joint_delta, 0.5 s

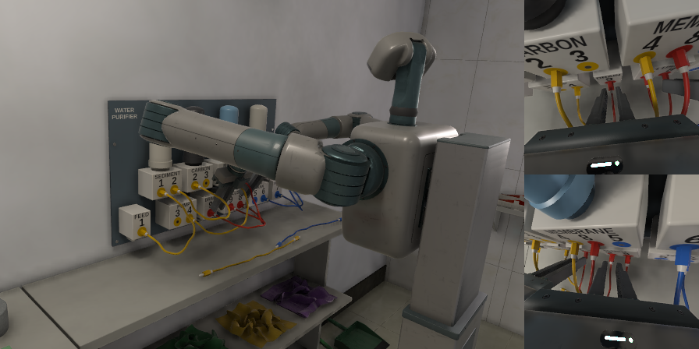R joints 93 39 -96 118 -109 59 -91, 620 -65 161, 37 39 -85, 0 -91 -41, 21. L joints 100 24 -108 117 -118 75 -82, 626 58 134, 48 -2 -87, -2 -100 1, 21. Torso joints 726. Camera -341 969 590, 63 -74 -25, -75 -66 6

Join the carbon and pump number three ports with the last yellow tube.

R577517503620490636712500 L568492536589594611676499
